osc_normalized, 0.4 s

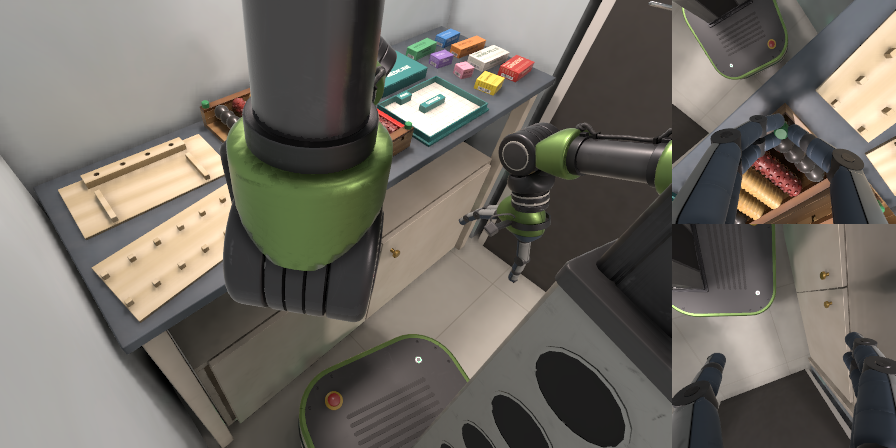R 175 -211 724, 21 2 -98, 97 10 21, 126, tips 0 -75 146, 12 74 147, -12 74 147. L 360 115 875, 0 0 -100, 50 87 0, 4, tips 0 12 145, 12 -8 146, -12 -10 147. Base. Camera -121 314 1350, 57 -31 -76, -43 -90 5

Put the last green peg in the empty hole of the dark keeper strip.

[0.000, 0.000, 0.000, 0.000, 0.000, 0.000, -1.00, 0.000, 0.000, 0.000, 0.000, 0.000, 0.000, 0.000, 0.000, 0.000, 0.001, 0.002, -0.010, 0.000, 0.000, 0.000, 1.00, 0.000, -0.006, -0.006, 0.000, 0.007, -0.008, 0.000, 0.009, -0.003, 0.000, 0.000, 0.000]
